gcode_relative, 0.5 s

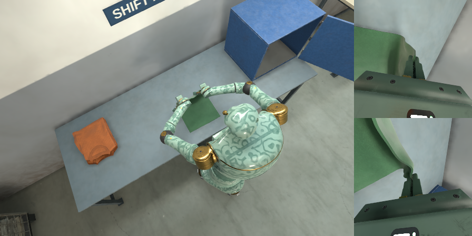R 581 -102 146, 57 -23 -79, 81 0 58, 3. L 589 128 145, 58 0 -81, 81 2 58, 3. Base. Camera -120 364 1547, 39 -10 -92, -48 -87 -11

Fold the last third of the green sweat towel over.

T1 G91 G1 X-32.3 Y-0.4 Z-48.7 A0.1 B-3.9 C-0.2 S0.1
T2 G91 G1 X-32.4 Y6.8 Z-49.0 A0.2 B-4.1 C0.0 S0.2
